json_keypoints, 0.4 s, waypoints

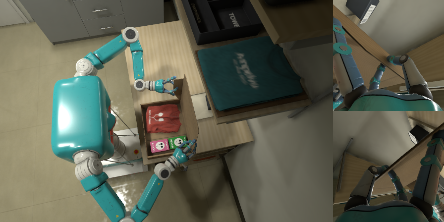R 564 -244 226, 87 49 -1, -49 87 0, 1, tips 0 -6 123, 96 0 109, 0 8 122, -101 0 104. L 544 107 227, 98 -21 -1, 21 98 -1, 0, tips 0 4 120, 98 0 106, 0 -9 122, -98 0 106. Base. Camera 376 -457 1226, 7 39 -92, 98 -18 0
{"right": {"points": [459.2, -303.1, 227.3, 568.7, -253.0, 226.2, 558.5, -234.9, 226.1], "thumb": [0.0, -6.4, 123.1], "index": [95.7, 0.0, 109.1], "middle": [0.0, 7.8, 121.9], "ring": [-101.2, 0.0, 103.6]}, "left": {"points": [426.9, 132.4, 227.8, 546.3, 116.5, 227.1, 542.0, 97.0, 227.3], "thumb": [0.0, 3.6, 120.1], "index": [98.1, 0.0, 106.5], "middle": [0.0, -8.6, 122.2], "ring": [-98.2, 0.0, 106.3]}, "base": [0.0, 0.0, 0.000]}

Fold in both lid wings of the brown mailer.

{"right": {"points": [462.6, -298.0, 227.2, 571.2, -245.9, 226.8, 561.0, -228.6, 226.8], "thumb": [0.0, 6.9, 113.6], "index": [96.9, 0.0, 107.7], "middle": [0.0, 5.9, 121.4], "ring": [-100.8, 0.0, 103.0]}, "left": {"points": [424.0, 106.3, 228.6, 544.4, 104.7, 227.9, 542.5, 84.8, 228.1], "thumb": [0.0, -6.6, 113.7], "index": [98.2, 0.0, 106.4], "middle": [0.0, -5.4, 121.4], "ring": [-98.1, 0.0, 106.4]}, "base": [0.6, 0.0, 0.001]}
